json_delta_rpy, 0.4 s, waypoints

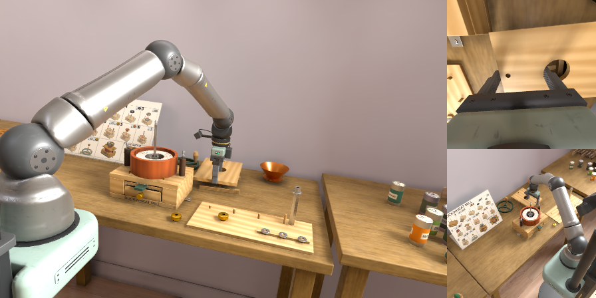R 620 -271 48, -1 0 -100, 100 5 -1, 90. Base. Camera -475 -470 499, 94 16 -30, 20 -98 10

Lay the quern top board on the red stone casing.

{"arm": {"position": {"x": -15.8, "y": 12.3, "z": 109.4}, "rotation": {"roll": -0.5, "pitch": -0.7, "yaw": 25.8}, "grip": 0.72}}
